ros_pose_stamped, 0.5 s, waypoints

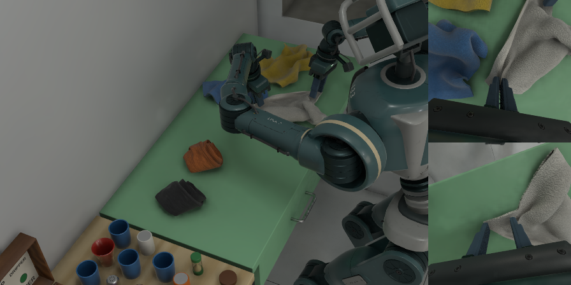R 415 -244 802, 11 25 -96, -12 96 23, 40. L 516 -72 832, -6 -21 -98, -96 27 0, 4. Base. Camera -479 1181 2174, 51 -52 -68, -77 -63 -8
right_pose: {position: {x: 0.4152, y: -0.2441, z: 0.8019}, orientation: {x: -0.055, y: 0.989, z: 0.121, w: 0.060}}
right_gripper: {position: 0.0399}
left_pose: {position: {x: 0.5157, y: -0.0720, z: 0.8319}, orientation: {x: 0.600, y: -0.793, z: 0.064, w: 0.087}}
left_gripper: {position: 0.0042}
base: {forward: 0.0000, left: 0.0000, turn_left: 0.000}

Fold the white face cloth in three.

right_pose: {position: {x: 0.4152, y: -0.2442, z: 0.8009}, orientation: {x: -0.058, y: 0.989, z: 0.119, w: 0.061}}
right_gripper: {position: 0.0401}
left_pose: {position: {x: 0.5167, y: -0.0682, z: 0.8322}, orientation: {x: 0.599, y: -0.794, z: 0.062, w: 0.085}}
left_gripper: {position: 0.0000}
base: {forward: 0.0000, left: 0.0001, turn_left: 0.000}
